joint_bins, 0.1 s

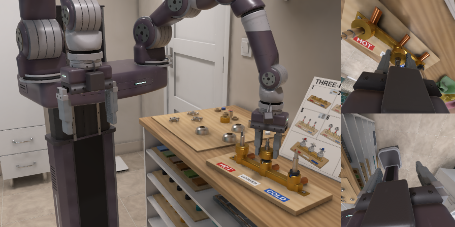R joints 3 7 24 119 0 31 -3, 358 -206 260, 0 0 -100, 0 -100 0, 94. L joints 14 54 12 91 0 24 97, 474 289 91, -1 0 -100, 94 35 -1, 41. Torso joints 848. Base. Camera 1013 -526 491, -74 61 -29, 64 77 -1

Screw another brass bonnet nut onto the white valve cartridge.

128 128 128 128 128 128 128 255 128 130 128 127 128 127 128 86 128 128 128 128
